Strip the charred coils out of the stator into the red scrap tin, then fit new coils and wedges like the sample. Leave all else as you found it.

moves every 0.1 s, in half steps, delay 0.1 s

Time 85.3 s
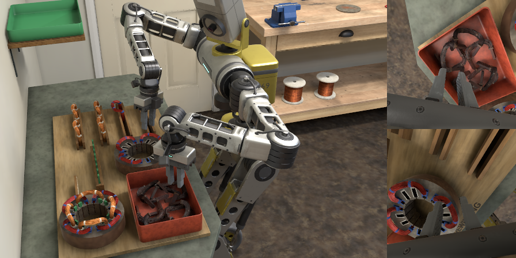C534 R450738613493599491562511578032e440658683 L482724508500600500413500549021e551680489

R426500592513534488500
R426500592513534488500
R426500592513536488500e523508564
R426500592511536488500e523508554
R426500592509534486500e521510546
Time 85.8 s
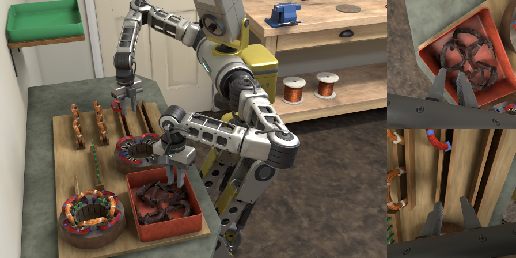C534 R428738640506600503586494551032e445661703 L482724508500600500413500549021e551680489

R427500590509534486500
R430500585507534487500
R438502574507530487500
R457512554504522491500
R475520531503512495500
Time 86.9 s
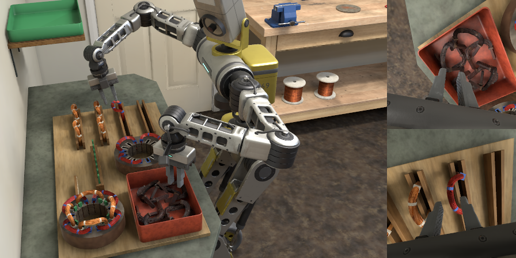C534 R412741660518598505595481526032e448666709 L482724508500600500413500549021e551680489

R506530501
R508536502500502500500
R506530501
R504518501
R502510500
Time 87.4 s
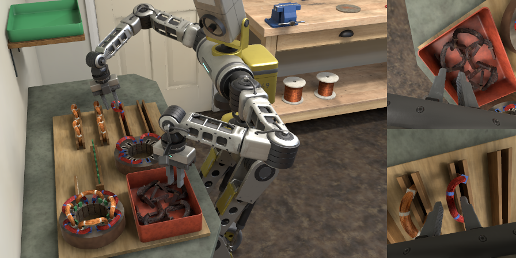C534 R414748660519598505595481525032e447669709 L482724508500600500413500549021e551680489

hold
hold
R500498500500500500468
hold
hold
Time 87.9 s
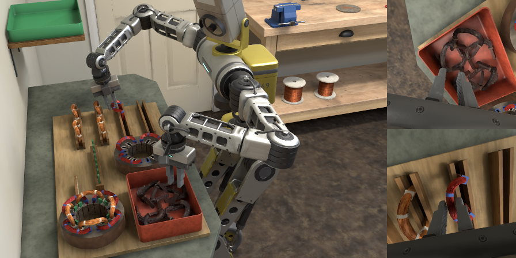C534 R414748660519598505595481525011e447669709 L482724508500600500413500549021e551680489

hold
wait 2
R500486500
R500470500
R500462500
R500462500
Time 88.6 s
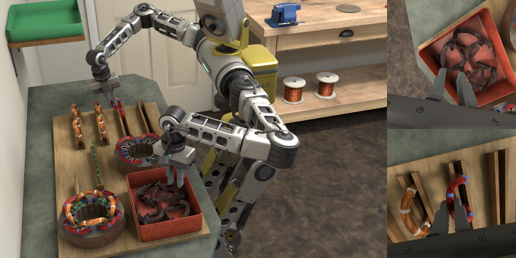C534 R414743660518598505595481525011e448667710 L482724508500600500413500549021e551680489

R500462500
R500458498500498500500
R507446489500490500500e505474497
R516438473500480500500e503466488
R537452445500456500500
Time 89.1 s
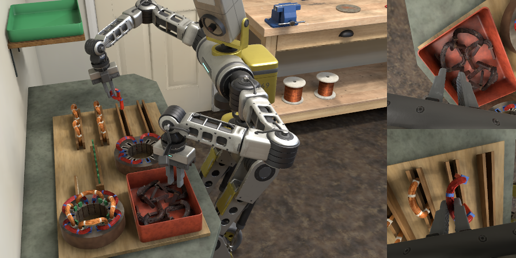C534 R415730658518598506593481532011e449661710 L482724508500600500413500549021e551680489

R553474420500436500500
R560490405500426500500
R560498403500424500500
R560500403500424500500
R560500403498424500500
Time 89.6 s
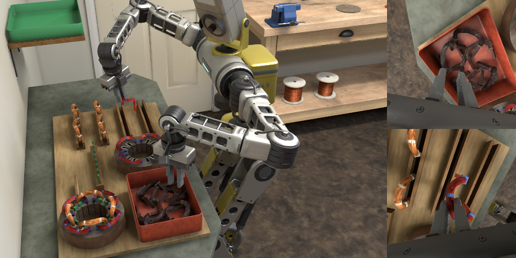C534 R431727633509598516553481583011e443657693 L482724508500600500413500549021e551680489

R560500403498424500500e481488410
R559500402498426498500e487488403
R559500402498426500500
R559500400498424500500
R559500400500424500500
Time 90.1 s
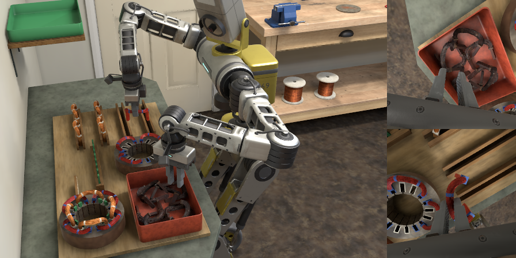C534 R447727607497598518486482597011e439655667 L482724508500600500413500549021e551680489

R559500400500424500500
R561500401498424500500
R559500400498426500500
R558504404498430498500
R552512415498436498500
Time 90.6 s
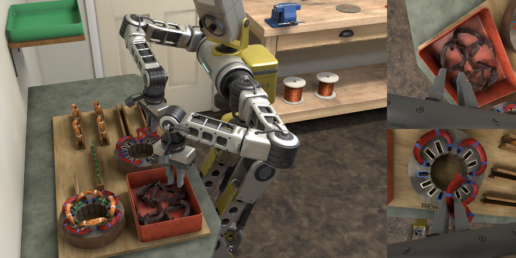C534 R464728578487598511423483561011e445658640 L482724508500600500413500549021e551680489

R533524444498456500500
R516534473500478502500
R504526491
hold
hold
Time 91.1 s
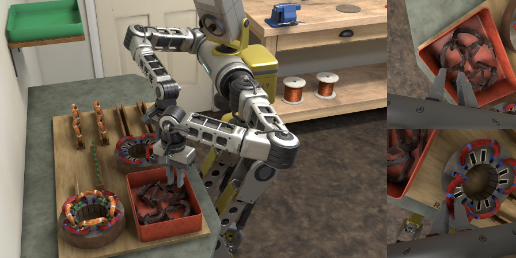C534 R467733572485598509415482549011e448662632 L482724508500600500413500549021e551680489

hold
hold
R500508502
R500516502
R500522500
R500524500
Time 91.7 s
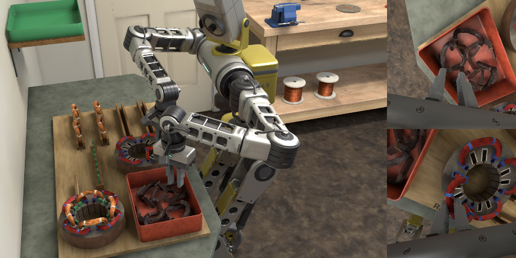C534 R467737572485598509415482549011e448663631 L482724508500600500413500549021e551680489

R500534500
R500546500
R500542500500500498500
R500530500
R500516500
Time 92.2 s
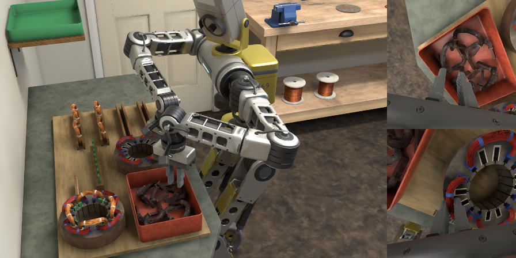C534 R467746572485599509415483549011e447668630 L482724508500600500413500549021e551680488

hold
hold
R500500500500500500515
hold
hold
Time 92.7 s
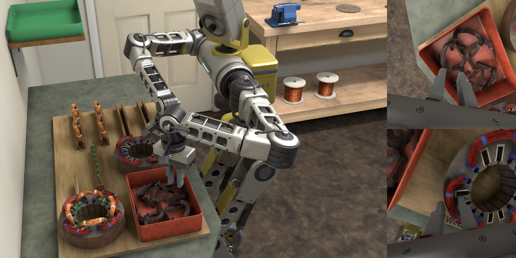C534 R467746572485598509415483549026e447669630 L482724508500600500413500549021e551680489

hold
R500496500
R500478500
R497458503
R478442518498492498500
R455440535497484495506
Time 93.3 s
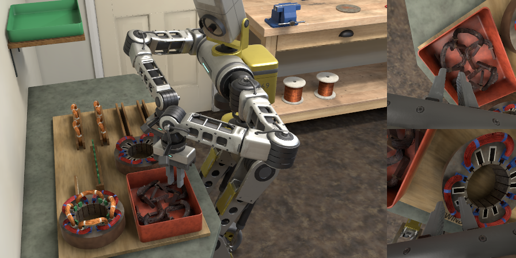C534 R464737575486599508413484546028e446665633 L482724508500600500413500549021e551680489

R433462553496476491500
R420488564496472489500
R413500569496470489500
R413502571498468489500
R413500571498468489500
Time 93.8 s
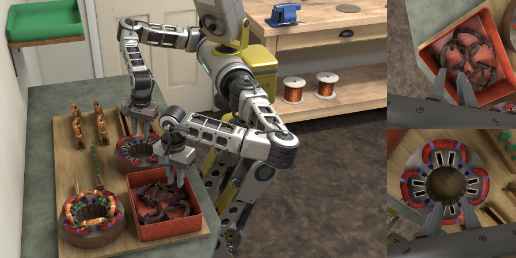C534 R442734592494600502402494521032e437665659 L482724508500600500413500549021e551680489

R413500571498468489500
R414500573498468489500e497512577
R414500573500468490500
R413500571501468488500
R413500571501468488500
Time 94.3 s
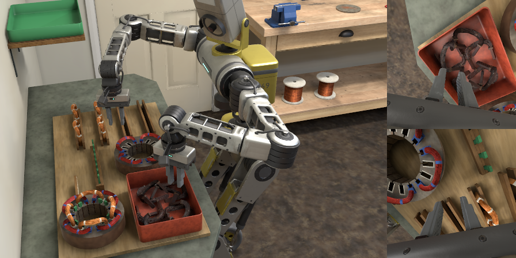C534 R419734612505600500400505492032e436669679 L482724508500600500413500549021e551680489

R417500568502468490500
R427502562502472492500
R449512544501480494500
R470520526501488496500
R488516510
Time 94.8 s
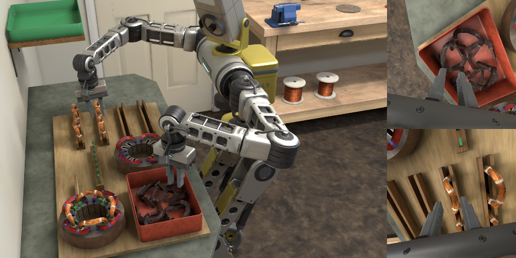C534 R405736624512599502404512474032e436674684 L482724508500600500413500549021e551680489

hold
hold
hold
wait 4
R500500498
hold
